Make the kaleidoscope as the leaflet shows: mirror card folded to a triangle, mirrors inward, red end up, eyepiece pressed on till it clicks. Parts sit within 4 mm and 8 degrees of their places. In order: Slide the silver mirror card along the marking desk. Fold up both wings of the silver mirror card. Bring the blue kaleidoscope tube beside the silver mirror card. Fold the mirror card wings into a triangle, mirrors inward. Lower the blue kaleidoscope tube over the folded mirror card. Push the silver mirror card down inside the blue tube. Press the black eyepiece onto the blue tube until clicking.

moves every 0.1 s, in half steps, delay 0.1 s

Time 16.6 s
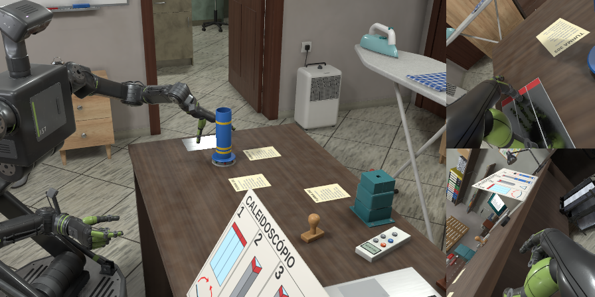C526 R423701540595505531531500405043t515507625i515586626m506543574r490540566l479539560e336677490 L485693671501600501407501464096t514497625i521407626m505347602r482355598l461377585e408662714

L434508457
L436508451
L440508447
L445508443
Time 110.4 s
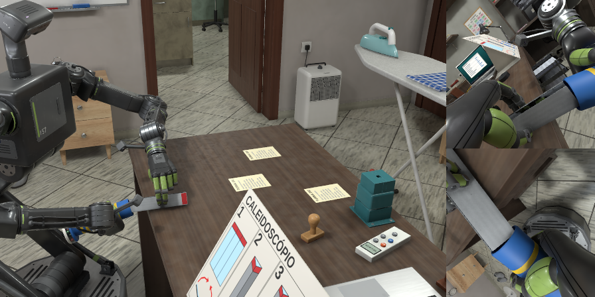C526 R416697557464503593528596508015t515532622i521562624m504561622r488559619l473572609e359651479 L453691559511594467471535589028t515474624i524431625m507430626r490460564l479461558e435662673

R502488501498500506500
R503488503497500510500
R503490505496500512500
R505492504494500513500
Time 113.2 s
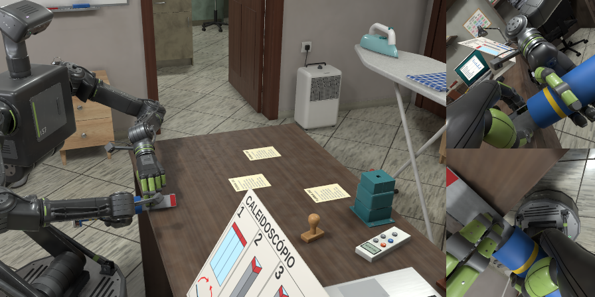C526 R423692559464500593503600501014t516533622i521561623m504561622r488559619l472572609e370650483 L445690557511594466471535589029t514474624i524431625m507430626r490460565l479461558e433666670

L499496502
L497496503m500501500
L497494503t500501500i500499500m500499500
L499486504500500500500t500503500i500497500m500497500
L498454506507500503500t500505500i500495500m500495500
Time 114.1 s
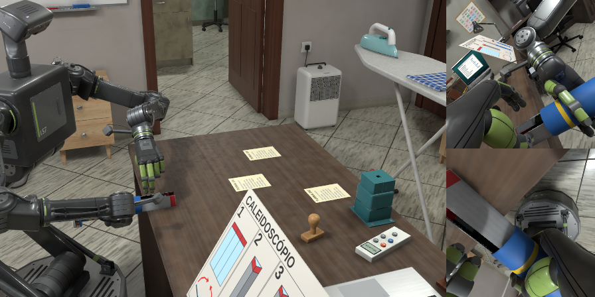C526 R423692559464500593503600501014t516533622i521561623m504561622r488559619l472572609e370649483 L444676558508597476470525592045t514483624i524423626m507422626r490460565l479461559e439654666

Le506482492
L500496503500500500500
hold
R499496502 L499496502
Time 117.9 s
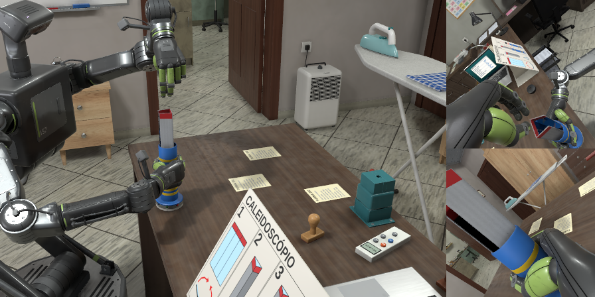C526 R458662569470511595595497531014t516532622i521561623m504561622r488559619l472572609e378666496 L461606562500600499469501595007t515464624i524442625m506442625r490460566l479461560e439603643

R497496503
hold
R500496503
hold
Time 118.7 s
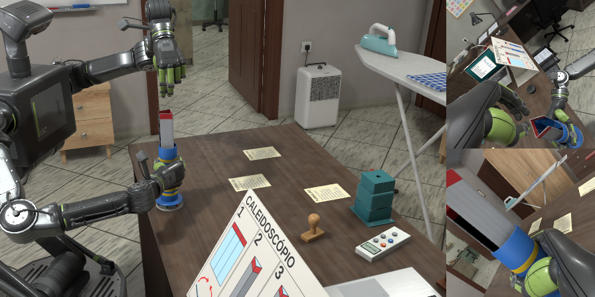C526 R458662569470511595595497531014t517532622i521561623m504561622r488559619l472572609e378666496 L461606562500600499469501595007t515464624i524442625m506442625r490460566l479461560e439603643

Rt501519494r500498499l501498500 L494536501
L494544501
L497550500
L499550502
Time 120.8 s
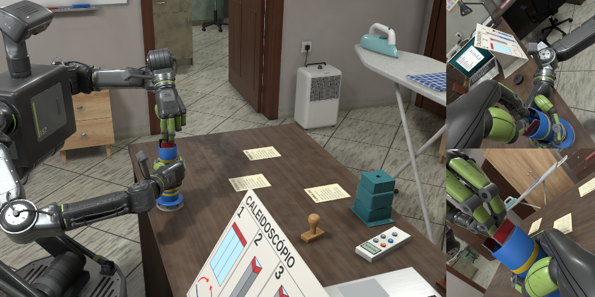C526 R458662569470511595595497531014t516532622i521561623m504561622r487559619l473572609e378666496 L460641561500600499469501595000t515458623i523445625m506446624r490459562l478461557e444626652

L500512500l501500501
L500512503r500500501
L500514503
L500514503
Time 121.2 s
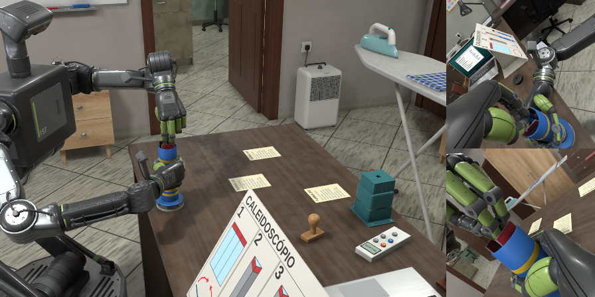C526 R458662569470511595595497531014t516532622i521561623m504561622r487559619l473572609e378667496 L460642561500600499469501595000t515459623i523446625m506446623r490460564l479461558e444627652

Rt503519494i499490498l500498500 L500514503
L499512504
R499498502 L499496502
Ri500488497 L499492502l500500501
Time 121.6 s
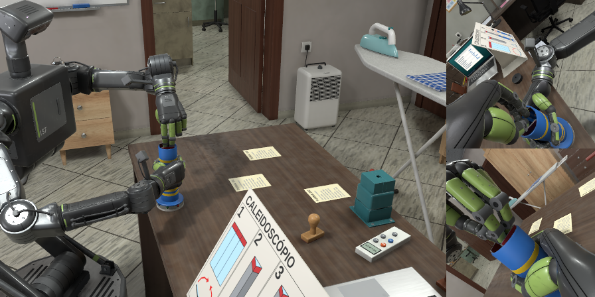C526 R458662569470511595595497531014t516532622i521562624m504561622r487559619l472572609e378667496 L460644561500600499469501595000t515459623i523446624m506446623r490460564l479461558e444628653

hold
hold
hold
hold
L497486503
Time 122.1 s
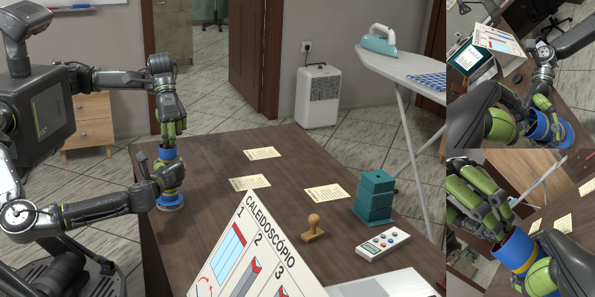C526 R458662569470511595595497531014t516532622i521562624m504561622r487559619l472572609e378667496 L460643561500600499469501595003t515461623i523444625m506443625r490460564l479461559e444627652

L497474503
L499464502t500502501i500499500m500499501r500500502l500500501
L499462502
L499474502
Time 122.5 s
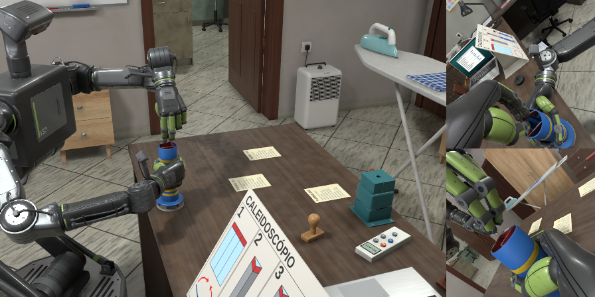C526 R458662569470511595595497531014t516532622i521562624m504561622r487559619l472572609e378667496 L461638561500600499469501595006t515463624i523443625m506442625r490460565l479461559e444625651

L499490502
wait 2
L497500503
L496504502
L496506502
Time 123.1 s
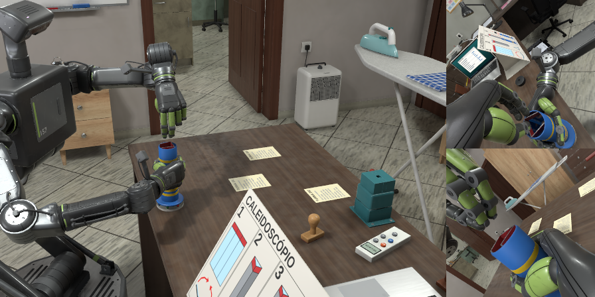C526 R458662569470511595595497531014t516532622i521562624m504561622r487559619l472572609e378666496 L460636561500600499469501595007t515464625i523443625m506442626r490460566l479461560e444623651

L497508503
L497508503
L495508503
L495508503
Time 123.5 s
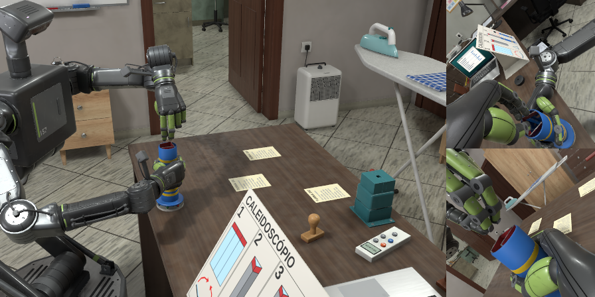C526 R458662569470511595595497531014t516532622i521562624m504561622r487559619l472572609e378666496 L460638561500600499469501595007t515464625i523443625m506442626r490460566l479461560e444624651

L497508503
L499508502
L499508502
L497508503
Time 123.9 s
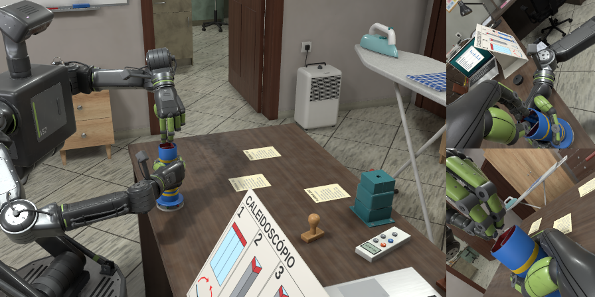C526 R458662569470511595595497531014t516532622i521562624m504561622r487559619l472572609e378666496 L460640561500600499469501595007t515464625i523443625m506442626r490460566l479461560e444626652

L497508503
Ri499487496r501499500 L499508502
L499508502
L499510502
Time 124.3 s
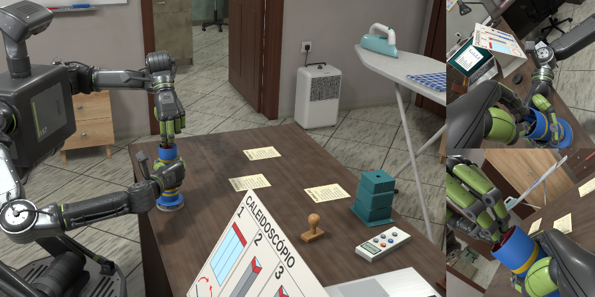C526 R458662569470511595595497531014t516532622i521562623m504561622r488559619l472572609e378666496 L460643561500600499469501595007t515464625i523443625m506442626r490460566l479461560e444627652

L499510502
Ri499489497
L497496503
L500492503
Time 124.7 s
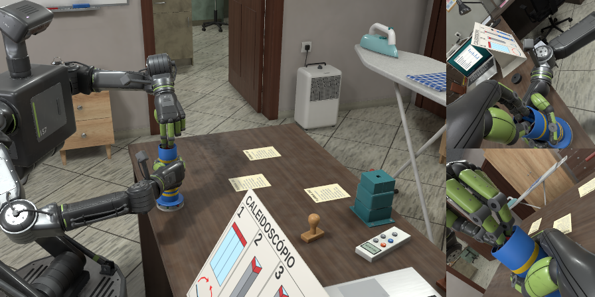C526 R458662569470511595595497531014t516532622i521561623m504561622r488559619l472572609e378666496 L459644561500600499469501595007t515464625i523443625m506442626r490460566l479461560e444628652

L499488502
L497486503
L497484503
L499486502
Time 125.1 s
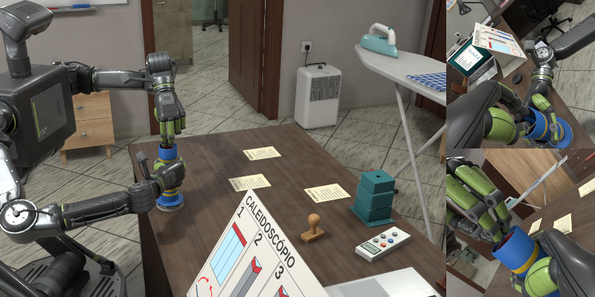C526 R458662569470511595595497531014t516532622i520561623m504561622r488559619l472572609e378666496 L460642561500600499469501595007t515464625i523443625m506442626r490460566l479461560e444627652

L497486500
L499486502
L499486502
L497486503
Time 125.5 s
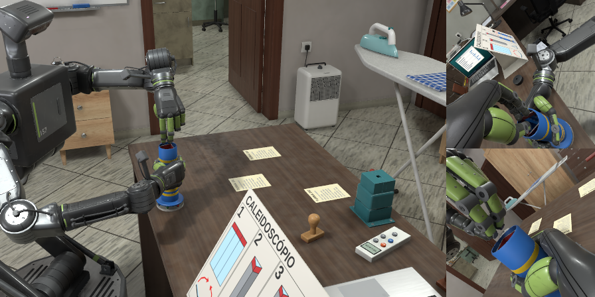C526 R458662569470512595595497531014t516532622i520561623m504561622r488559619l472572609e378666496 L460640561500600499469501595007t515464625i523443625m506442626r490460566l479461560e444626651

L497486503
L500490503
L499494502
hold
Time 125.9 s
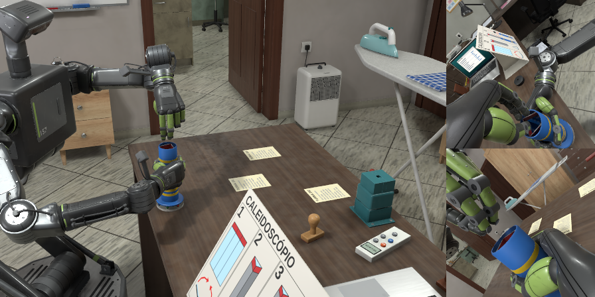C526 R458662569470512595595497531014t516532622i520561623m504561622r488559619l472572609e378666496 L460638561500600499469501595007t515464625i523443625m506442626r490460566l479461560e444624651

hold
hold
Rt502514496i500492498 L495478506
Rt501505499i500497499r500499500l500499500 L487460516
Rt500499500i500501500m500501500r500501500l500501500 L469458539
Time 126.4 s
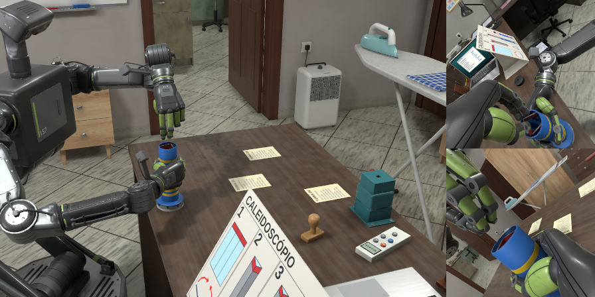C526 R458662569470511595595497531014t516532622i520561623m504561622r488559619l472572609e378666496 L459636561500600499469501595007t515464625i523443625m506442626r490460566l479461560e444623651

Rt500498500i500503500m500503500r500503500l500504500 L449464564e501484550
Rt500497500i500504500m500506500r500506500l500505500 L441468576e500488561
R499498504500500500500t500482502i500519502m500518502r500523502l500515500 L440470578e497490562
Rt500464501i500537501m500530503r500532502l500519498 L440472575
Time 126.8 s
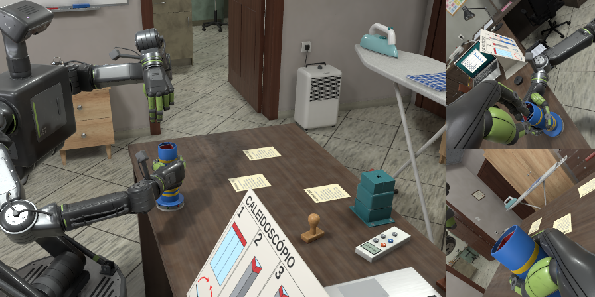C526 R458662569470512595595497531022t515528622i520565623m504564622r488562620l472575609e378666496 L450628573501600499469501595007t515464625i523443625m506442626r490460566l479461560e444620661

Rt500464500i500531501m500527503r500527502l500519496 L439472576
Rt500480499i500517499m500521500r500517499l500514495 L437470575
Rt500495500i500504500r499511499 L437470575
L439470576
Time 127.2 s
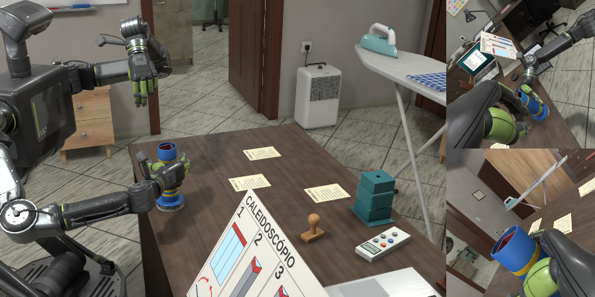C526 R458663569470511595595497531094t515490624i521602625m504597626r488596622l472599605e378667496 L437622589501600499469501595007t515464625i523443625m506442626r490460566l479461560e442618673

R498498499 L439470576
R503496487r500501500 L437470575
R508496473 L440472572
R515496458 L450476560
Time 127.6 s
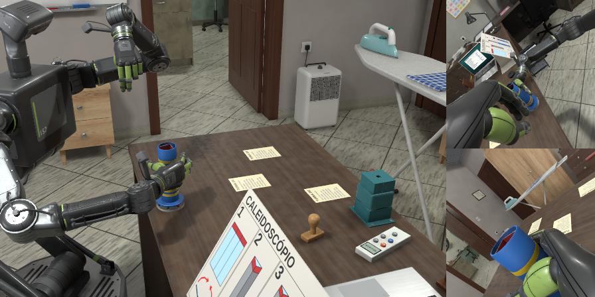C526 R459662568470511595595497531096t515491624i521602625m504602625r487603621l472601604e378666496 L424616606501600499469501595007t515464625i523443625m506442626r490460566l479461560e439615685

R519496448 L465482541
R522494441 L481490521
R522494438
R527498432487504500500 L499498502
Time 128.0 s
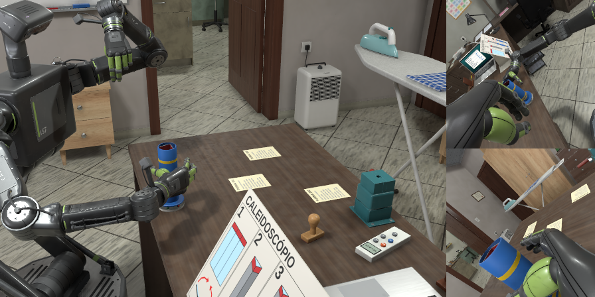C526 R463662557470511595595497531096t515491624i521602625m504602625r487603621l472601604e380664496 L416612615501600499469501595007t515464625i523443625m506442626r490460566l479461560e435612691

R530502427473508499500
R535502425458512497500
R535506428448514497500e517434483
R536506429446516497500
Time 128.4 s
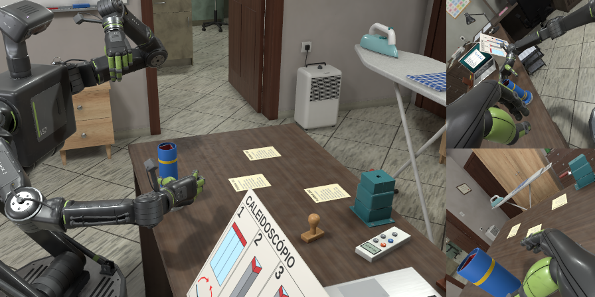C526 R470663541475529592597501526096t515491624i521602625m504602625r487603621l472601604e384656495 L416612615500600500469500595007t515464625i523443625m506442626r490460566l479461560e435612691

R537508432446516497500 L497498500
R538508430444518496500
R538508433446516497500
R538508433444516499500
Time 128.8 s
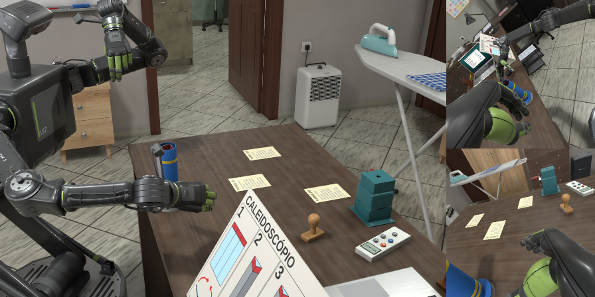C526 R479667525486564575599507512096t515491624i521602625m504602625r487603621l472601604e388643493 L416612615500600500469500595007t515464625i523443625m506442626r490460566l479461560e435612691

R537510438446516497500
R537510438444516496500
R537512438444516496500
R537512438446516497500
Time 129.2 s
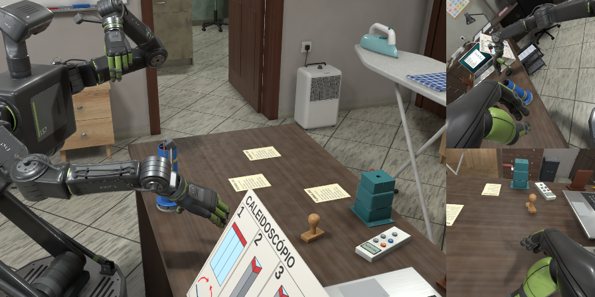C526 R488671508494590544600508497096t515491624i521602625m504602625r487603621l472601604e392634495 L416612615500600500469500595007t515464625i523443625m506442626r490460566l479461560e435612691

R536514439447516499500e526472528
R530512453456512498500
R522508466467508496500
R510504485484504497500
